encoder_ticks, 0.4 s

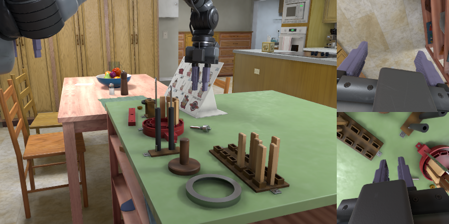R joints 118 10 101 102 66 31 -13, 292 -613 212, -12 3 -99, 20 98 1, 21. L joints 156 7 -138 120 -29 42 -162, 387 63 298, 0 0 -100, 0 -100 0, 94. Torso joints 563. Base. Camera -613 -698 380, 94 19 -27, 20 -98 0
3393,2165,3199,3210,2804,2397,1896,21,3825,2129,481,3415,1721,2530,204,94,563,0,0,2048

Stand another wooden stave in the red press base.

3338,2272,3138,3176,2822,2332,1602,21,3825,2129,481,3415,1721,2531,204,94,563,0,0,2048
